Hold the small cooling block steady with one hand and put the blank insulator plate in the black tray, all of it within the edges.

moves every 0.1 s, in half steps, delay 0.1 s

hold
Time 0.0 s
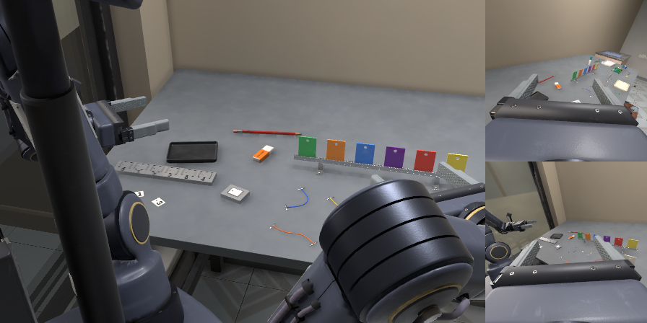C534 R556624423460507591591511540110e527576332 L452641503587507549549495413110e420572435

R500500498
hold
hold
L498498498
R498498500
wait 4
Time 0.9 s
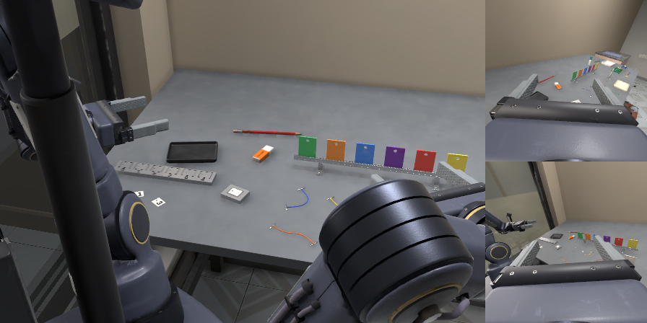C534 R556624423460507591591511540110e527576332 L452641503587507549549495413110e420572435

hold
hold
hold
hold
hold
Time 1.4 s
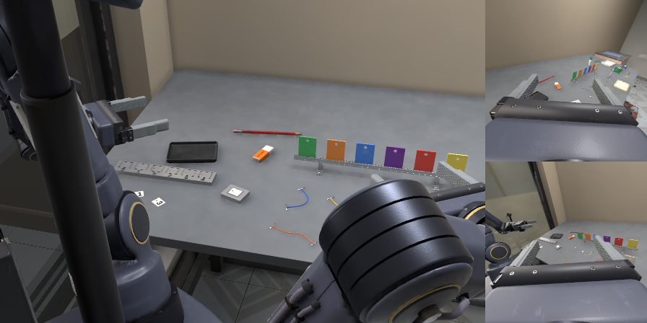C534 R556624423460507591591511540110e527576332 L452641503587507549549495413110e420572435

hold
hold
hold
hold
hold
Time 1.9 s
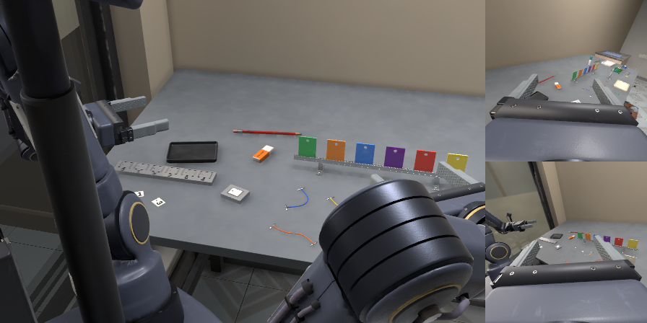C534 R556624423460507591591511540110e527576332 L452641503587507549549495413110e420572435

hold
hold
hold
hold
hold
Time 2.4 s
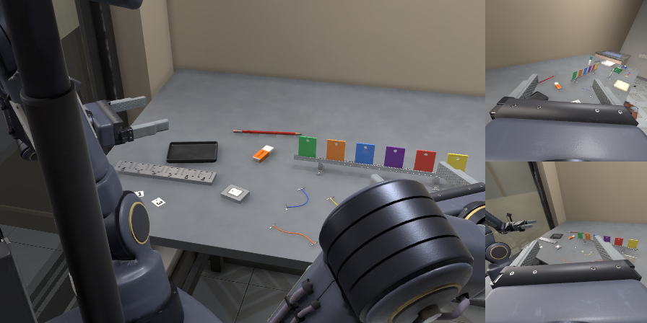C534 R556624423460507591591511540110e527576332 L452641503587507549549495413110e420572435

hold
hold
hold
hold
hold
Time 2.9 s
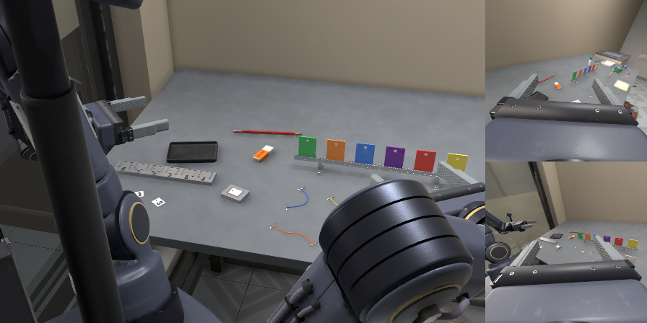C534 R556624423460507591591511540110e527576332 L452641503587507549549495413110e420572435

hold
hold
hold
hold
hold
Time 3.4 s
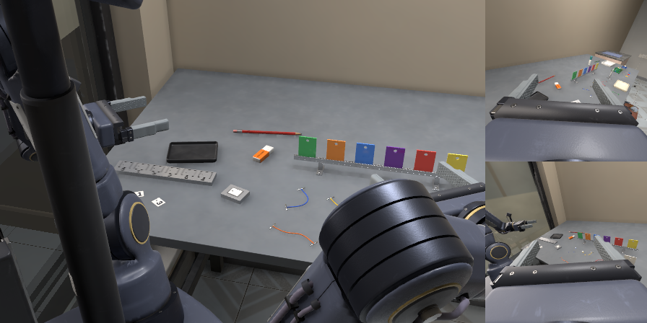C534 R556624423460507591591511540110e527576332 L452641503587507549549495413110e420572435

hold
hold
hold
hold
hold
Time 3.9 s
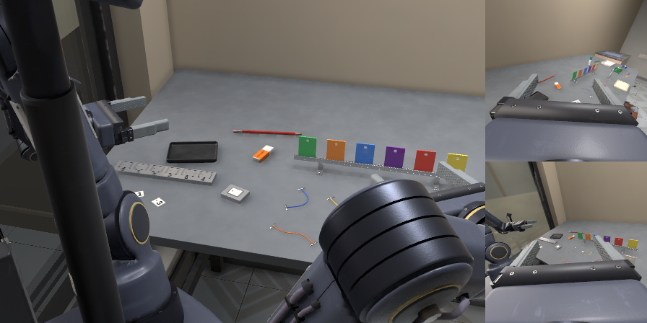C534 R556624423460507591591511540110e527576332 L452641503587507549549495413110e420572435

hold
hold
hold
hold
hold
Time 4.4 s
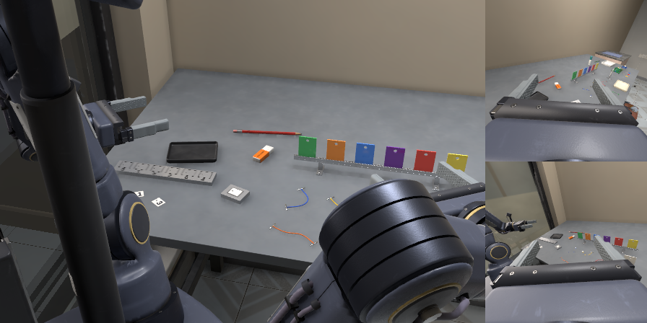C534 R556624423460507591591511540110e527576332 L452641503587507549549495413110e420572435

hold
hold
hold
hold
hold
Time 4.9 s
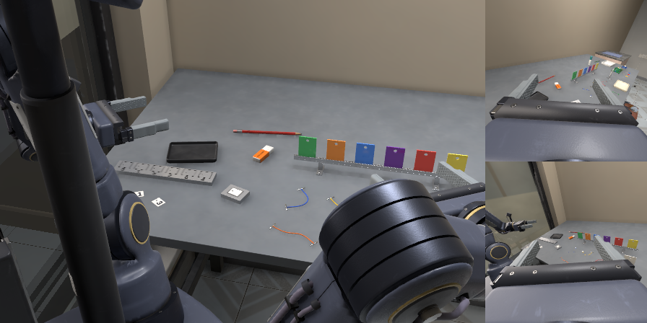C534 R556624423460507591591511540110e527576332 L452641503587507549549495413110e420572435

hold
hold
hold
hold
R485512519496496496460 L518510499501512510460
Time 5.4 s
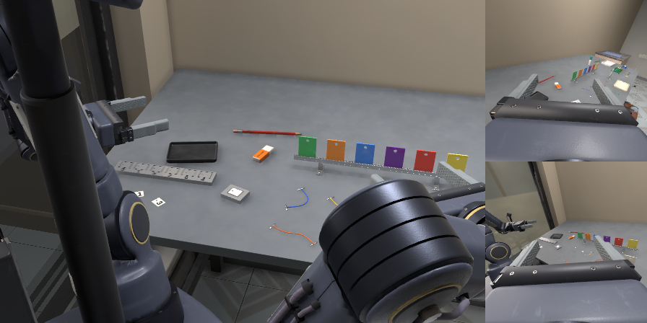C534 R556624423460507591591511540110e527576332 L452641503587507549549495413110e420572435

R469528540491490491460 L536522502501524522460
R452542561489486487460 L544528503502528528460
R445548572487484485500 L542526501502528526500
R439552578485482483460 L542526499504528526460
R437554578485482481468 L540526501504528528460
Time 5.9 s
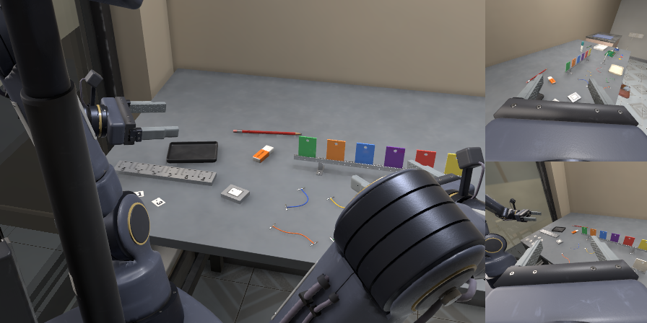C534 R546633436451519585587506548083e533578339 L461647503592524530530504405076e419572438

R437554578485482481500 L540526501502528528462
R439552576485484483500 L538526502502528526500
R439554578485484483500 L538526502502528526500
R439554578485482483500 L538526502502528526500
R441552578485482483500 L538524500502528526500
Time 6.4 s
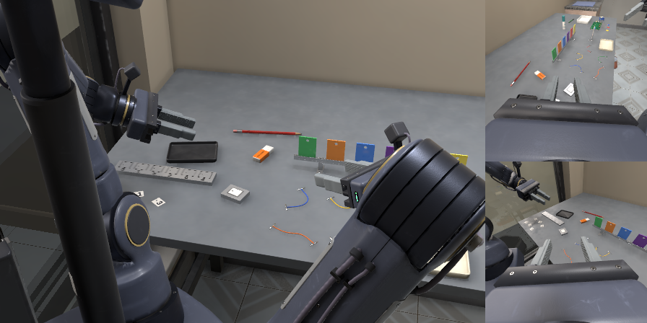C534 R530648458443538573579501562058e540581358 L472654504589546507503510401030e419573444

R443552576485484483500 L536524500502528526500
R441552574485484481500 L536524500504528526500
R441554576485482481500 L534526500504528528500
R441554574485482483500 L534528500502528528500
R443556572485482483500 L534530498502528526500
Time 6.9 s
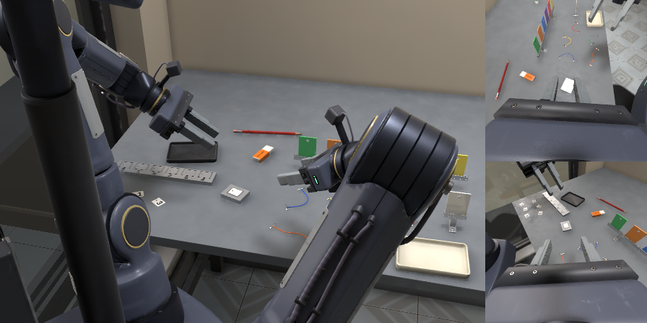C534 R515662478440557556567499574058e537588383 L482661504574566487474510404030e423574453

R444558564487484483500 L530532496502528526500
R447560554487486485500 L528532494504528526500
R456556539489488487500 L526534492504528526500
R462552529491490491500 L523538490502528526500
R469542518 L519538489501518516500
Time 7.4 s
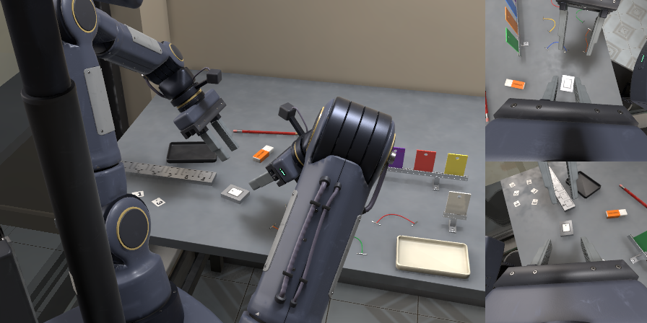C534 R502677493442571540556500583058e527597403 L489671503551581472449502414030e430577465

R477532512500500498500 L515534489
R484516505 L507520489
hold
hold
hold
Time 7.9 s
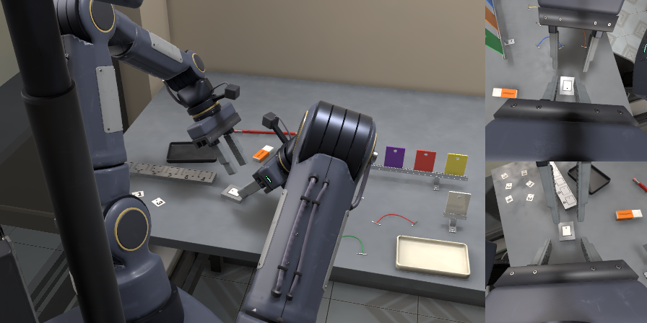C534 R498683496442572538555500583058e526600406 L492677502546584470445500417030e433578468

hold
hold
R500498496
L500496496
R500498496
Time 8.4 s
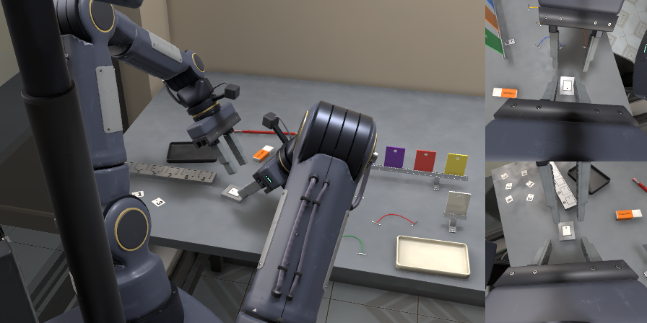C534 R498683496442572539556500583058e526600406 L492676502546583470445500417030e433578467

hold
hold
hold
hold
hold
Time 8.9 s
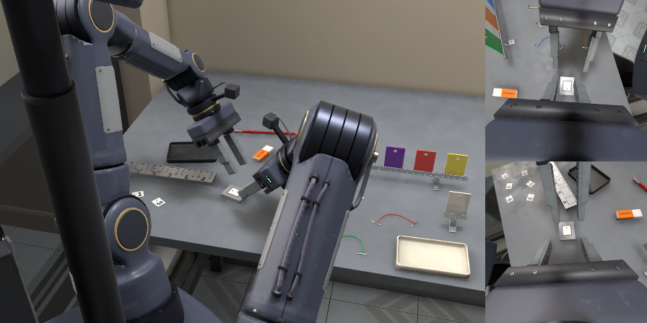C534 R498683495442572539556500583058e526600406 L492676502546583470445500417030e433578467

hold
hold
hold
hold
hold
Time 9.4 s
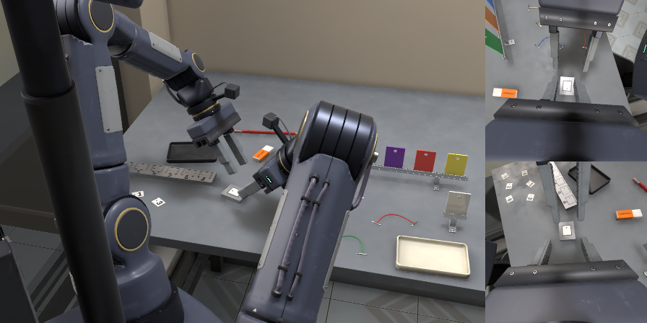C534 R498683496442572539556500583058e526600406 L492676502546583470445500417030e433578467

hold
hold
hold
hold
hold
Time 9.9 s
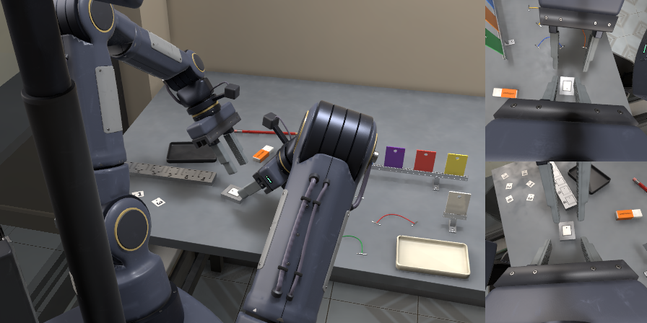C534 R498683495442572539556500583058e526600406 L492676502546583470445500417030e433578467

hold
hold
hold
R490512505500498500500
R481526511
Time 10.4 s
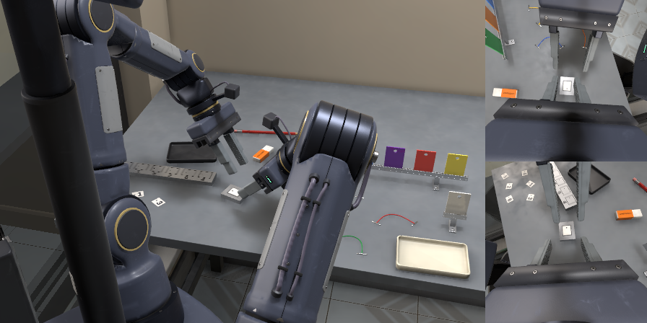C534 R498683496442572539556500583058e526600407 L492676502546583470445500417030e433578467

R475534516500498500500
R479530513
R487526509
R492520505
R498510500
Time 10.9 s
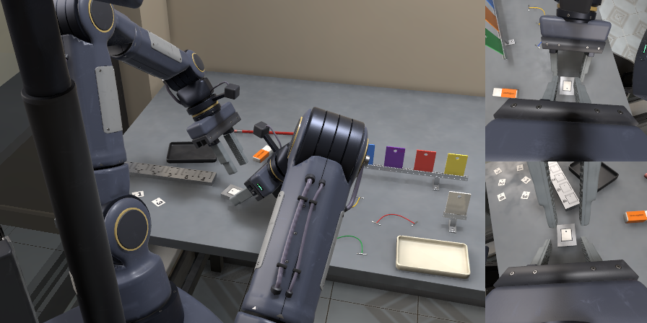C534 R493692499442572538554500584058e525606412 L492676502546583470445500417030e433578467

hold
hold
R500498498
hold
hold
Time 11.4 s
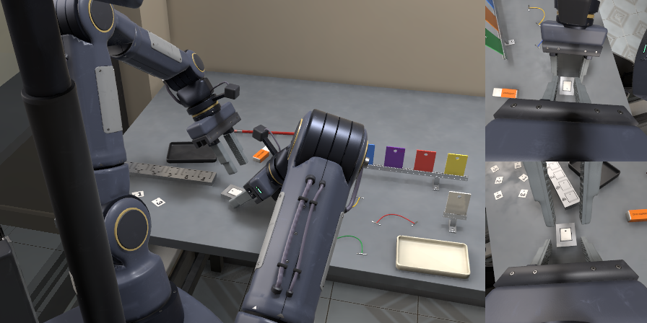C534 R493692499442572538555500584058e525606412 L492676502546583470445500417030e433578467

hold
hold
hold
hold
hold
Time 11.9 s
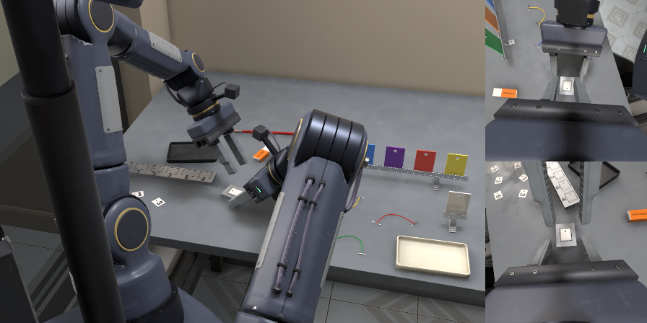C534 R493693499442572538554500584058e525606412 L492676502546583470445500417030e433578467

hold
hold
hold
hold
hold
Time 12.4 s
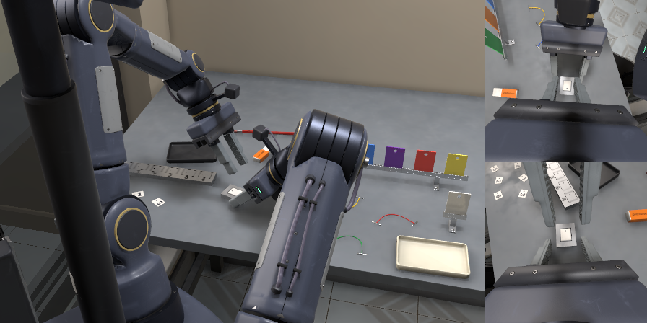C534 R493692499442572538554500584058e525606412 L492676502546583470445500417030e433578467

hold
hold
hold
hold
hold
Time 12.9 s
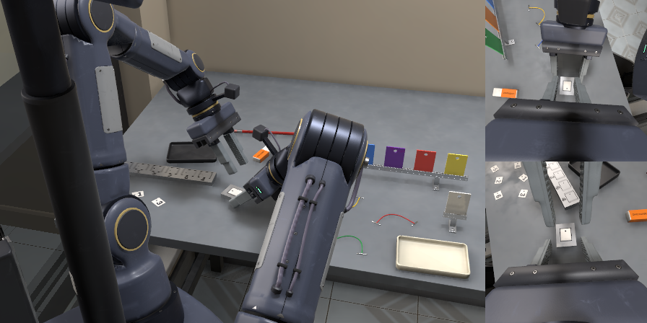C534 R493692499442572538554500584058e525606412 L492676502546583470445500417030e433578467

hold
hold
hold
hold
hold
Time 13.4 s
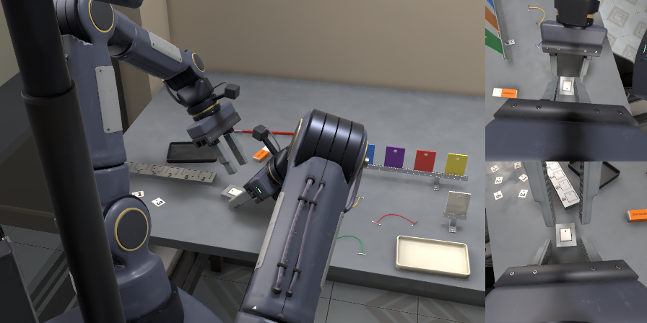C534 R493692499442572538554500584058e525606412 L492676502546583470445500417030e433578467

hold
hold
hold
R500498498500498500478 L500500498
L502512500
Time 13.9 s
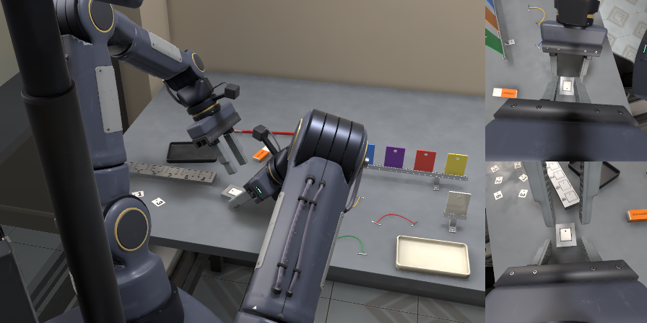C534 R493692499442572538554500584058e525606412 L492676502546583470445500417030e433578467

L504526502
L506538504
L506542506500498500500
L506540506
L504532504
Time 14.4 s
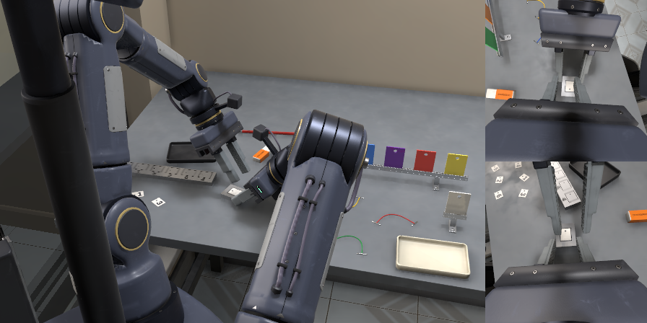C534 R493692500441572537554500584040e525606412 L493685503546583469445500416030e437581474

L502524504
R498498498502500500496 L502518502
L502514500
L500512498
L496506500
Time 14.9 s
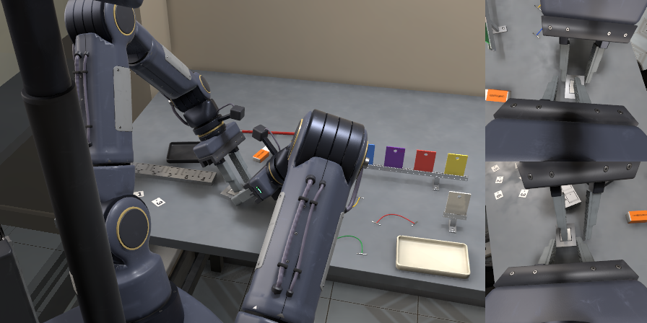C534 R493692500441572538554500584039e525606412 L494690504546583470446500416030e439583477

R500498498 L492506503
L486506507
L481506509
L479506509
L480506507
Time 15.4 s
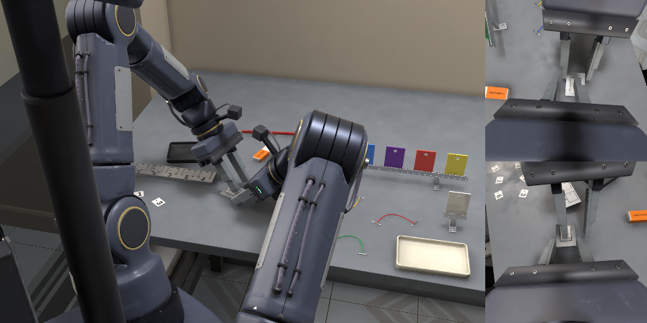C534 R493692500441572537554500584039e525607413 L492690506547583469446499416030e439584478

L484506507
L488504505
L492500503
L494494500
L498494498502500502500
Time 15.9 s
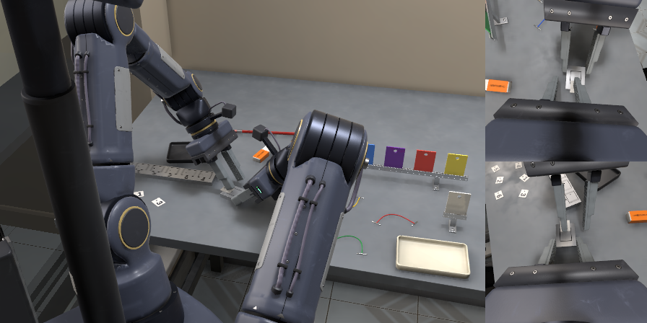C534 R493692500441572537554500584039e525606412 L490690507546583469446499416030e438584478

hold
hold
hold
hold
hold
